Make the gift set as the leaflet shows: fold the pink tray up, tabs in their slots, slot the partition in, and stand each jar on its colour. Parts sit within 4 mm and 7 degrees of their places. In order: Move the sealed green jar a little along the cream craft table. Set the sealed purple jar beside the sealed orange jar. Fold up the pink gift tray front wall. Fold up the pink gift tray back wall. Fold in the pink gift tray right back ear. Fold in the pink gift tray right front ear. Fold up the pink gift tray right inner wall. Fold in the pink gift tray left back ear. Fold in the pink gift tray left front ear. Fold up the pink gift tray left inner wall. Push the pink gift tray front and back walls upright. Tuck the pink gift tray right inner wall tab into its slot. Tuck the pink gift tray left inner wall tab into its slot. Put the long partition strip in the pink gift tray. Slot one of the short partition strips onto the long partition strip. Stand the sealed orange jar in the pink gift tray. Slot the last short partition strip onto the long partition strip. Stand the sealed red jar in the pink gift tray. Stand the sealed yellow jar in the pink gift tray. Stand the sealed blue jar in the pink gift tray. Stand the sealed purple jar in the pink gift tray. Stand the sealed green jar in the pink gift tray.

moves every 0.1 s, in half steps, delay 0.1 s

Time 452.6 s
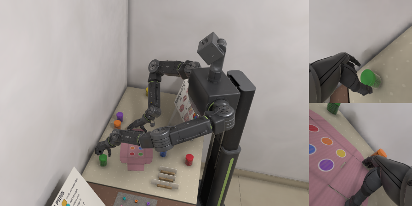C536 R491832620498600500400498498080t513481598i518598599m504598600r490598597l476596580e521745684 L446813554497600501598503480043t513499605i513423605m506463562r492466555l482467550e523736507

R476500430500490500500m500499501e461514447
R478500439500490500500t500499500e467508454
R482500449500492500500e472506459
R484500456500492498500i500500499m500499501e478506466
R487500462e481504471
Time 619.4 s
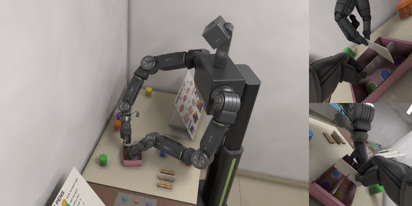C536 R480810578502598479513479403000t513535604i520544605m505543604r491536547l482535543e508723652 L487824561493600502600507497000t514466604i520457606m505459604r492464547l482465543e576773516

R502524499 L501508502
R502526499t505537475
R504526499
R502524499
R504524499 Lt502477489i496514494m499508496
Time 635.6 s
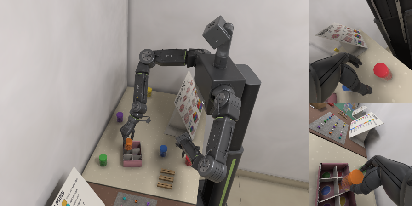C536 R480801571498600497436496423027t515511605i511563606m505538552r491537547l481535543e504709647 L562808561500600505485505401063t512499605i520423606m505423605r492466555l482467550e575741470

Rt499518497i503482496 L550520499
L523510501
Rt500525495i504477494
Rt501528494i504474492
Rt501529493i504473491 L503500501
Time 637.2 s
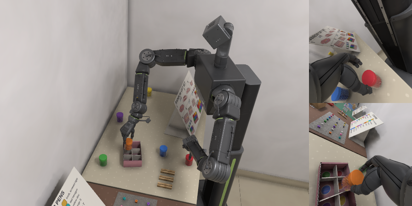C536 R480801571498600497436496423028t513510604i512563605m505538552r491537547l481535543e504709647 L570811561500600503480503402063t512499605i520423606m505423605r492466555l482467550e580743470

Rt502527494i504476493
Lt500501500i499497500m500505499
Lt501505500i497493500m499523491
Rt502526495 Lt500509499i494490499m499534476
Lt500510499i494492498m500532466
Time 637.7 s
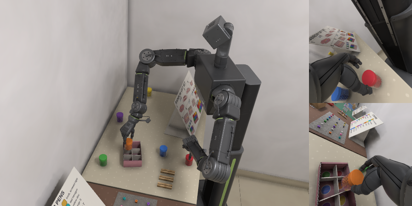C536 R480801571498600497436496423027t512511604i515563606m505538552r491537547l481535543e504709647 L570811561500600503480503402063t512501605i519419606m505432603r492466555l482467550e580743470

Lm501517468
hold
hold
Lm500501497
Rt504526494i501475492
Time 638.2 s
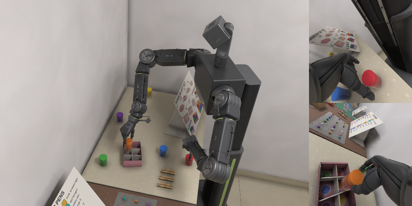C536 R480801571498600497436496423027t512511605i515563606m505538552r491537547l481535543e504709647 L570811561500600503480503402060t513510603i513411604m505463564r492466555l482467550e580743470

Lm500500499
hold
hold
Rt501524496i504478494
Rt500523496
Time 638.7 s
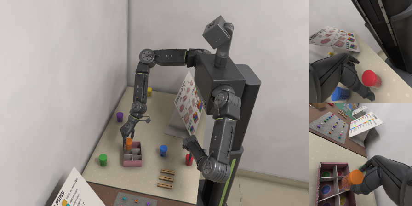C536 R480801571498600497436496423027t515511605i512562605m505538552r491537547l481535543e504709647 L570811561500600503480503402060t512510603i513411604m505463562r492466555l482467550e580743470

Rt500521496i503480495
hold
Rt501523496i502479494
Rt501527494i503475492
Rt501528494i503474492
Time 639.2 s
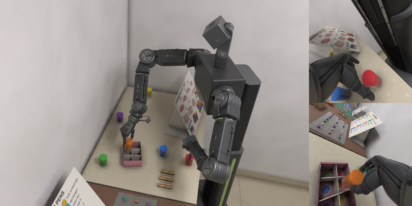C536 R480801571498600497436496423027t514511605i513563606m505538552r491537547l481535543e504709647 L570811561500600503480503402061t512510603i513411604m505463562r492466555l482467550e580743470

hold
Rt502529493i502473491
Rt502528494
Rt502527494i504475492
Rt502524495i504477493
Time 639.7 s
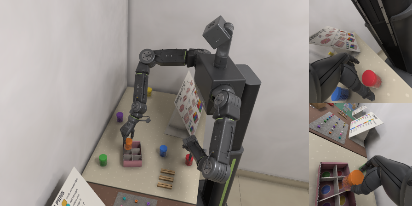C536 R480801571498600497436496423027t513510605i511562605m505538552r491537547l481535543e504709647 L570811561500600503480503402061t512510603i513411604m505463562r492466555l482467550e580743470

Rt502522496i504479494
R500502500t501521496i503481495 Lt500493501i500507501
R497514497i503480495 L501502502t500490501i500509501
R494530495t501524495i503478494 L501508502i500508501
R496538495t501527494i503475492 L501510504t500497501i500502501
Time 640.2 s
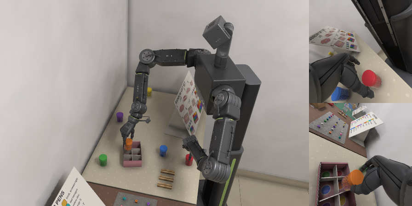C536 R480802571498600497437496423027t513510605i513563605m505538552r491537547l481535543e504710647 L570811561500600503480503402051t513505604i513418605m505463562r492466555l482467550e580743470

R499538498t501529493i503473491 L501512504t500488501i500513501m500500499r500500499l500500499
R502524499t502530493i503472491 L501512504t500498500i500502500m500500501r499500500l500500501
Rt502528493i504473491 L503514501t500489500i500509500m500500499r500500499l500500499
Rt502527494i505475492 L503524501t500503499i500497499m500500501r500500501l500500501
Rt501524495i504477493 L503532501t500497500i500503500m500500499
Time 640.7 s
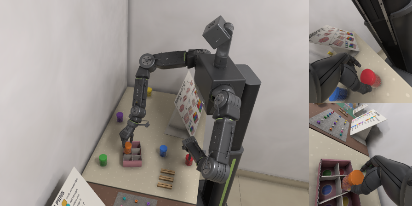C536 R479809570498600497437496423027t513511605i511562605m505538552r491537547l481535543e505716645 L570814562500600503480503402038t513495605i513426606m505463562r491466555l482467550e579744471

Rt501523496i504478494 L501526502t501482498i501518498m500500498r500500499l501500499
L503514501t500497500i500504500m500500501r500499500l501500500
Lt500503500i500503500m500500501r500499500
Lt501485498i502517497m500501500r500500499l500500499
Rt502527495i502476493 Lt503466491i504534489m500500497r500500497l500500498
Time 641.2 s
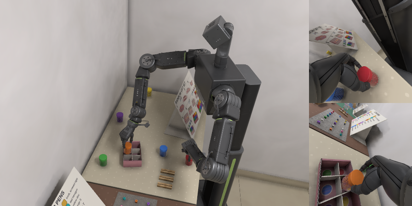C536 R479809570498600497436496423027t512510605i514562605m505538552r491537547l481535543e505716645 L570818562500600503480503402030t513491605i513434606m505463562r492466555l482467550e579746473

Rt503528494i503474492 Lt505453481i506542479
Rt503529493 Lm500500497r500500498l501500498
Rt503527494 Lt505454480i506543477m500500497r500500498l501500498
Rt503529493i501473491 Lt504459484i505541481r500500498
Rt504532492i501470489 L501498502t503467489i505537486m500500497r500500498l500500498
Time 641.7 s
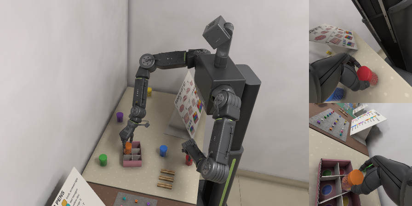C536 R479809570498600497436496423027t512511605i516562606m505538552r491537547l481535543e505716645 L570819562500600503480503402024t513486604i513435605m505464558r492466552l483467547e579746473

L501490502t502474493i504532491r500500498l500500498
Rt504530492i503472490 L501482502t502479495i503526493m500500498r500500498
Rt504528493i501473491 L502480499t502484497i501521496m500500498r500500498l500499498
L502486499t503485497i498518496r500499498
Rt503526494i502475492 L503492501t503484497m500499498
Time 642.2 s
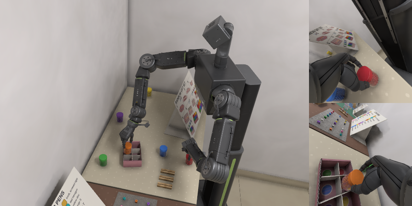C536 R479809570498600497436496423027t513511605i514563605m505538552r491537547l481535543e505716645 L570816562500600503480503402026t512488605i515435605m505463555r492466549l482467544e579745472

Rt502525495i502476493 Lt502478495i501523494l500499499
Rt502524496i502477494 Lt502468491i503531489r499499499
Rt501522496i503479494 Lt503462487i505538484
Rt501520496i503481495 Li507537485r500499499
Rt500518497i503482496 Lt502463488i506535486
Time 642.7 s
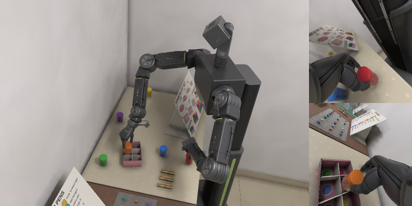C536 R479809570498600497436496423027t514510605i512562605m505538552r491537547l481535543e505716645 L570816562500600503480503402026t514488604i511436605m505462553r491465547l482465543e579745472

R503510501t500520496i503481495 L492490500500494500500t502467491i504532489r500499500
R503532501t501528494i504475492 L470476499500480500500t502472492i504528491
R503548503t502531492i504471490 L443464499500466500500t502476495i500524494
R503550501t502533491i504469489 L418460498500456500500t505478496i497522494
R503538501t501517497i501484496 L397460498500454500500
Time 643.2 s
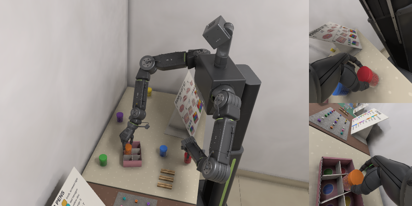C536 R479813570498600497437496423027t513511605i513562605m505538552r491537547l481535543e506720645 L565813561500600503489503401026t511488604i516436606m505462553r492464547l482465543e580744471

Rt501500500i502500500 L382464497500456500500t505480496i501520495e469492501
Rt500499500i502501500 L374466497501458502500t502481497i501518496e461494508
Rt500499500i501502500 L369468496501460502500t501478495i502522494
R503498501t500498500i501501500 L367468497501462502500t501471493i503528491
R503496501t500498500i500502500 L367470497500462500500t501470492i504529490
